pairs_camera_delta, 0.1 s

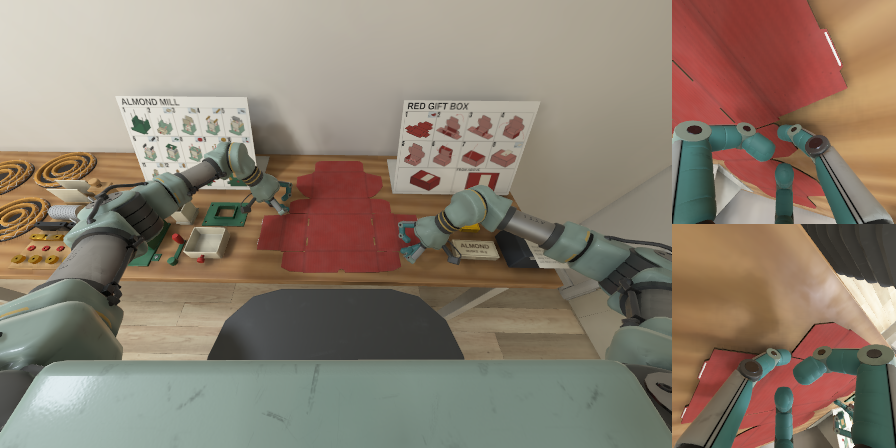R 208 79 682, -44 51 74, -90 -21 -39, 10, tips 0 0 146, 17 9 109, -16 9 109. L -172 -54 774, 44 52 73, -89 19 41, 9, tips 0 0 147, 16 -9 109, -17 -9 109. Base. Head 0 55. Camera 617, 0 -57 -82

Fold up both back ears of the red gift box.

R: position x=+2 y=-5 z=-2 rotation rx=+0.1 ry=+0.2 rz=-0.1 grip=+6 thumb thumb_x=+0 thumb_y=-9 thumb_z=+5 index index_x=+0 index_y=+0 index_z=+0 middle middle_x=+0 middle_y=+0 middle_z=+0 | L: position x=+2 y=-8 z=+0 rotation rx=+0.2 ry=-0.2 rz=+0.1 grip=+4 thumb thumb_x=+0 thumb_y=+6 thumb_z=+3 index index_x=+0 index_y=+0 index_z=+0 middle middle_x=+0 middle_y=+0 middle_z=+0 | base forward=+0 left=+0 turn_left=+0.0
